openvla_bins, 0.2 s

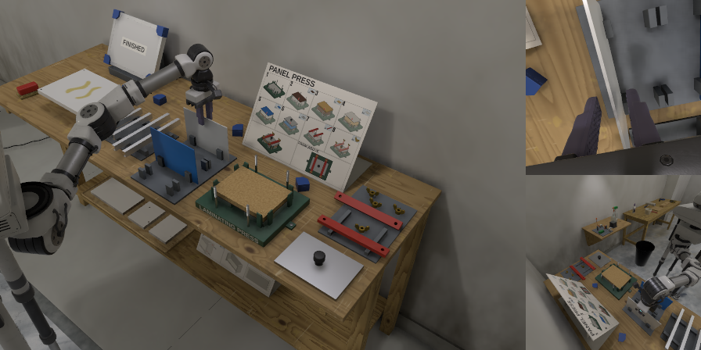R -192 -188 1609, -1 76 65, -62 50 -60, 28. Base. Camera 1029, -1 -76 -65

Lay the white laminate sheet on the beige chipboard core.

128 128 128 128 128 128 0 128 128 128
